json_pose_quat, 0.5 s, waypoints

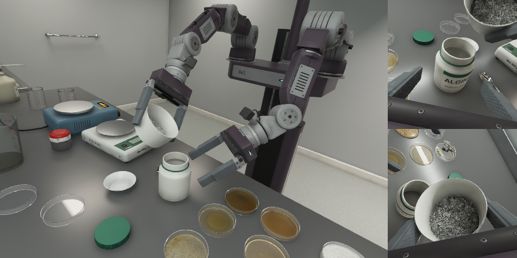R 732 -4 172, 62 26 -74, 78 -25 57, 99. L 664 93 79, 69 -48 -54, -57 -82 0, 110. Camera 1044 394 408, -69 -59 -41, -68 73 8
{"right": {"position": [0.732, -0.004, 0.172], "rotation": [0.110, 0.711, 0.602, 0.345], "gripper": 0.099}, "left": {"position": [0.664, 0.093, 0.079], "rotation": [0.143, 0.838, -0.265, 0.456], "gripper": 0.110}}

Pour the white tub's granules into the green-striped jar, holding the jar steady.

{"right": {"position": [0.746, 0.012, 0.171], "rotation": [0.174, 0.614, 0.680, 0.361], "gripper": 0.096}, "left": {"position": [0.707, 0.063, 0.045]}}
